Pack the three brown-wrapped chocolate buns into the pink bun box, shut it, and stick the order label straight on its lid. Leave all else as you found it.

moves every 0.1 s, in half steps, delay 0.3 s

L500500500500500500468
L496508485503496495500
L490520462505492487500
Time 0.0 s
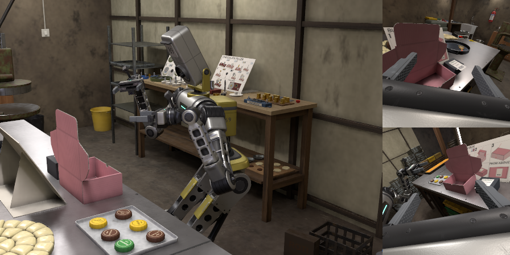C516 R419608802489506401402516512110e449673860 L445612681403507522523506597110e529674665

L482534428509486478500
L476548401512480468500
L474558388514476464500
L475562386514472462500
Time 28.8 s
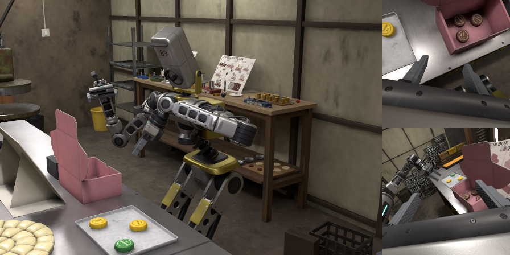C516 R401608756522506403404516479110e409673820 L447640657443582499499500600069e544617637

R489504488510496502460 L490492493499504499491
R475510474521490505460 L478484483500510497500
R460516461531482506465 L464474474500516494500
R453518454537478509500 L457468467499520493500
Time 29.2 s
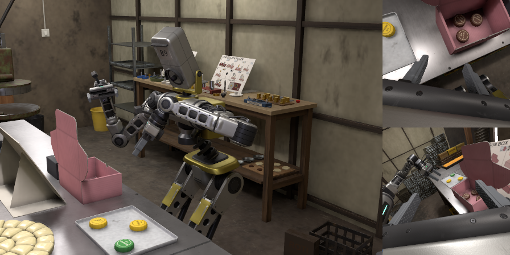C516 R400608756522507403404516479109e409673820 L447640657443582499499500600068e544617637

R447520451541480511500e438414471 L453468465499522493500
R446520450544480511500e443408464 L455468465497522494500
R444520448546478511500e448396461 L458470465497522494500
R443520450545478512500e457392453 L462472467496522493500
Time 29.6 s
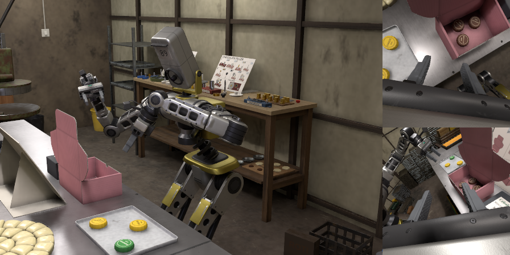C516 R391612746535532412406517469060e399660820 L439635650447584506512500599060e535616635

R447518454542482512500e468398444 L462476467496522493500
R454516458537484512500e481412443 L464478468494522494500
R462512464531488512500e488422445 L467486471494522494500
R467512465528490512500 L467496474494522494500
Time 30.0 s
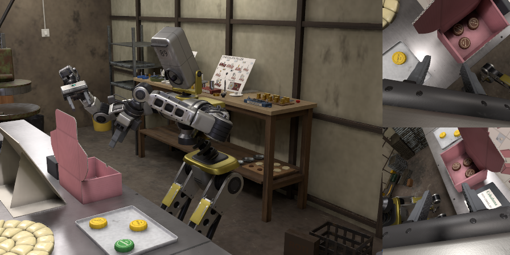C516 R379616735544561434411521460060e388638811 L430628643453587513529501596060e522612635

R465516461528490515500e504434438 L464504477494524491500
R463522453528492520500e508426436 L465508478494524491500
R457530441524498527500e515432438 L466512482496522493500
R453538431518504533500e518452438 L469516482497520491500
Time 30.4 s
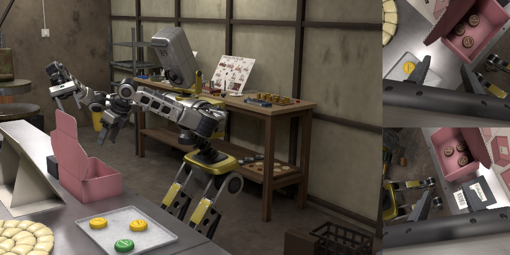C516 R371619727543578455413524457060e385622798 L422626637460590518545502589060e510609637

R459536437509508533500 L472514485497518491500
R471530450502508528500 L478514491497516494500
R484522466500506520500 L483510494497512497500
R491514476498504513500 L489508494499508499500
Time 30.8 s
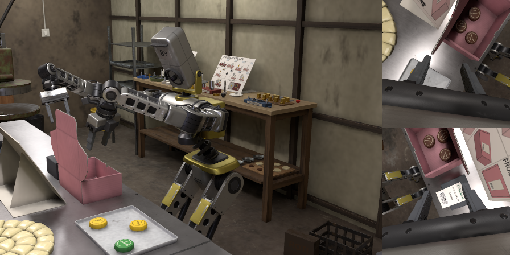C516 R362626715526591469409513460060e388608784 L415629633470593521559501580060e496606642

R496508487498502507500 L494504497
hold
hold
hold
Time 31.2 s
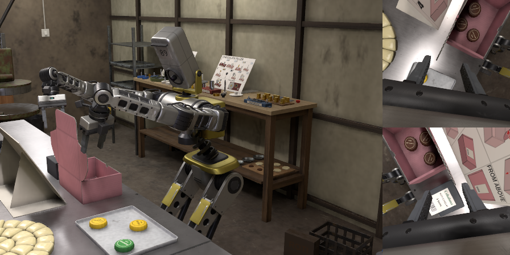C516 R358631708513594468407501464060e389608780 L412631631474594523566500575060e488605646

R501510496 L496510501
R502522490 L493522504
R503536486 L489536505
R506544483 L487542507
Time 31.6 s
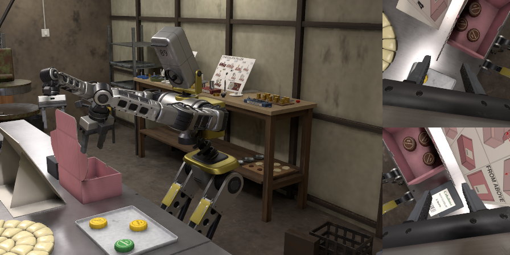C516 R358631708512594468407500464060e389608781 L412631631474594523566500575060e488605646

R503538486 L490538507
R502528490 L491526506
L497514503
R501504499 L499504501
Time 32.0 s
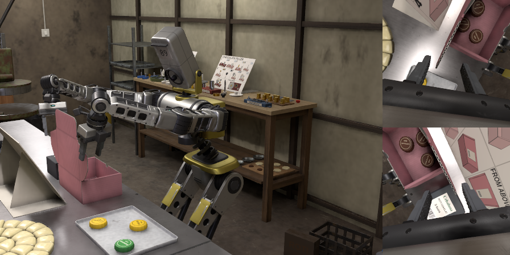C516 R359639705512594468407500464060e388612780 L409639633474594523566500575060e488609645

hold
hold
R500500500500500500460 L500500500500500500460
R500500500500500500460 L500500500500500500460
R500500500500500500460 L500500500500500500460
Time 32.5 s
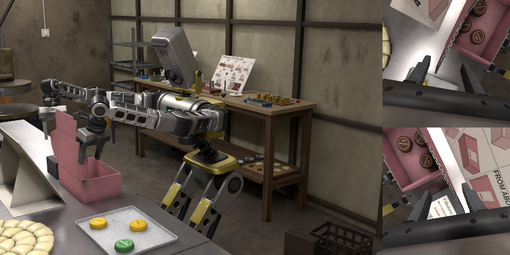C516 R360641704512594468407500464060e388614780 L409641633474594523566500575060e488611645

R500500500500500500473 L500500500500500500473
hold
hold
L501500499499498499500
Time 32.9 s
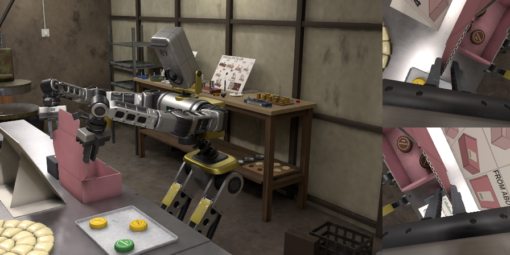C516 R359641704512594468407500464018e388614780 L408641633474594523566500575018e488611645

L506500503500488497500
R499500501500504500500 L508500509500478497500
R504500501500512500500 L511502514499464499500
R510500504500522500500 L512502519499454499500
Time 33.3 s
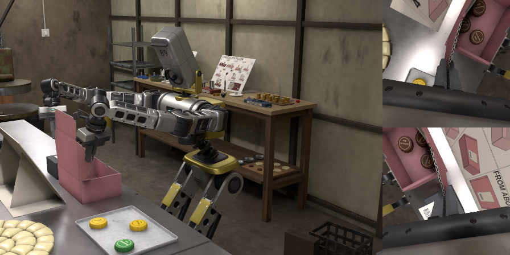C516 R360641704513594468407500464002e388614780 L408641634473594523566500575002e488611645

R517500503500536500500 L512502521499450499500
R523500503500546500500 L509500524500450497500
R525500503500550500500 L508500526501450499500
R525500500500550500500 L507500527500450500500
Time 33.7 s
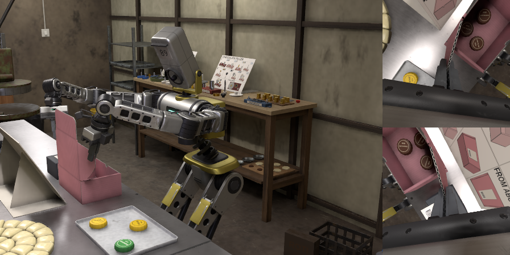C516 R361641704510594467404500471002e387614782 L410641637469594516546500589002e495612641

R526500498500550500500 L504502527500450500500
R526500495500552500500 L502502528500450500500
R527502493500552500500 L500502528500450503500
R526502492499550501500 L500504528499450504500
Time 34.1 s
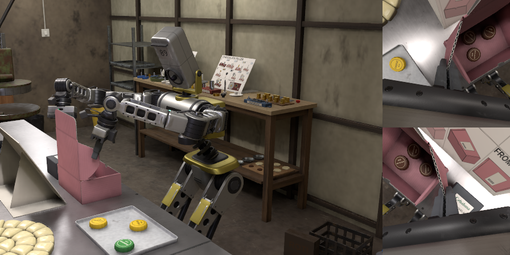C516 R366641705498594465400500506002e386615789 L412641642465593503510501600002e500611639

R526502492499550501500 L497506528498450507500
R526502489499550501500 L498508530497452511500e496488504
R526504489497550503500 L502514528493458518500
R526508489493548504500 L507522527488464525500
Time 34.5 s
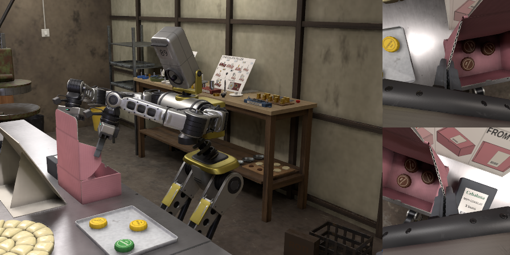C516 R372642703484593467410499543002e386615790 L412642648464593488473501596002e500609640

R528512492487544510500 L514532523481474535500
R530516496480538517500 L520542517477486539500
R528524503474526525500 L522548515474496539500
R525532512473514532500 L521552513473498535500
